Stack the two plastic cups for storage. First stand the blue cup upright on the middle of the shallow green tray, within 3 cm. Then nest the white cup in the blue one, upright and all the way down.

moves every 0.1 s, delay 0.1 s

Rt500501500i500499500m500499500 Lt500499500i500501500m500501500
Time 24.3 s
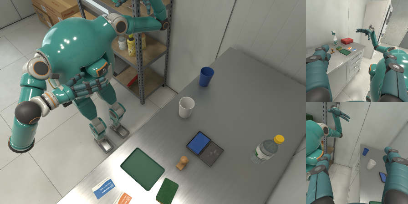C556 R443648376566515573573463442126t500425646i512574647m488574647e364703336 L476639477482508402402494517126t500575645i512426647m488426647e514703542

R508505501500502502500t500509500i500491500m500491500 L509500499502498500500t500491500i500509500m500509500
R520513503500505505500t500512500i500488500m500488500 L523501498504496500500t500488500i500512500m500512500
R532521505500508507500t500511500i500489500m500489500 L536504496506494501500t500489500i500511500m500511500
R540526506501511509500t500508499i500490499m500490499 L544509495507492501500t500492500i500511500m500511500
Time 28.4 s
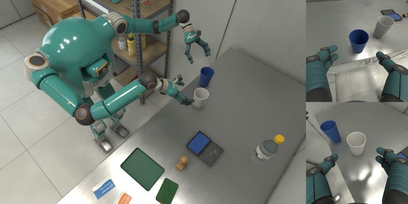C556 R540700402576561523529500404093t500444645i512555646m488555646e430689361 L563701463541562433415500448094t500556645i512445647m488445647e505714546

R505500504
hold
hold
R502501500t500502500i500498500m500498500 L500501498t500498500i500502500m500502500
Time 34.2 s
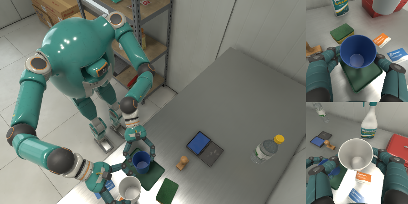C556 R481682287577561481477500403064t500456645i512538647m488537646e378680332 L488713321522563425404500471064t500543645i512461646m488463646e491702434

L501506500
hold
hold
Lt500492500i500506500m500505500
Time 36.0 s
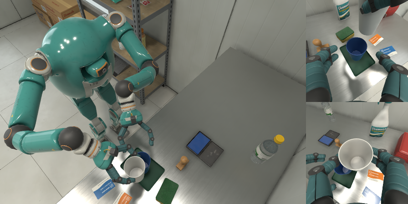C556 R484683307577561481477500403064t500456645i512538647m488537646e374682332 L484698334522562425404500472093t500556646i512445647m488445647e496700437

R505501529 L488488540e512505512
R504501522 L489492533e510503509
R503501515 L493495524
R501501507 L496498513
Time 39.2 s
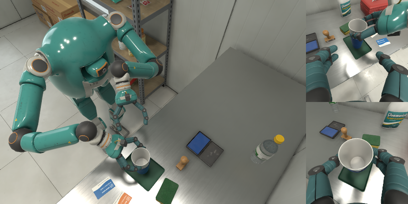C556 R488702321577561482477500403064t500456645i512539647m488537646e372692333 L478692352522562425404500472093t500556646i512445647m488445647e502702442

Rt500499500i500501500m500501500
Rt500498500i500502500m500502500
R500499500t500497500i500503500m500504500
R501498500t500496500i500504500m500505500
R501498501t500489500i500513500m500514500
R500496502t500497500i500506500m500506500
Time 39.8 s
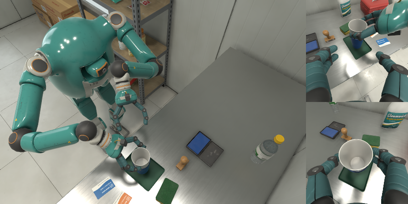C556 R488702321577561482477500403073t500452646i512543647m488542647e372692333 L478692352522562425404500472093t500556646i512445647m488445647e502702442

R496491502t500493500i500510500m500511500
R491484502t500497500
R487477503
R485470504
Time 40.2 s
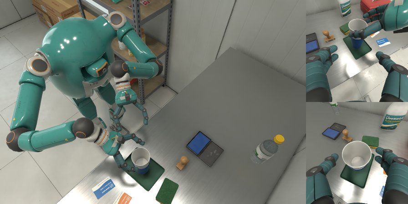C556 R485697322577561482477500403092t500445646i512553647m488554647e371690333 L478692352522562425404500472093t500556646i512445647m488445647e502702442

R483462505
R484459504
R487460503
R491463503
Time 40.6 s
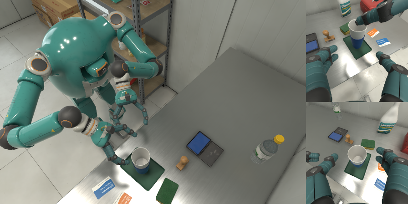C556 R478680323577561481477500403093t500444646i512554647m488555647e368682332 L478692352522562425404500472093t500556646i512445647m488445647e502702442

R494471502
R495479501
R497489500e499491500
R499496500
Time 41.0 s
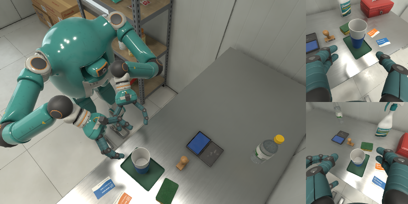C556 R476669324577561482477500403093t500444646i512554647m488555647e369676331 L478692352522562425404500472093t500556646i512445647m488445647e502702442

hold
hold
hold
hold
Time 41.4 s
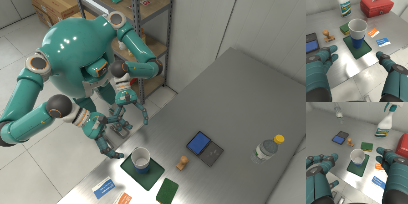C556 R476668324577561482477500403093t500444646i512554647m488555647e368674331 L478692352522562425404500472093t500556646i512445647m488445647e502702442

hold
hold
hold
hold
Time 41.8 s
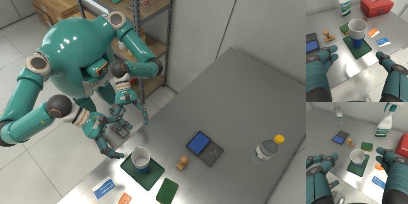C556 R476668324577561482477500403093t500444646i512554647m488555647e368675331 L478692352522562425404500472093t500556646i512445647m488445647e502702442

done
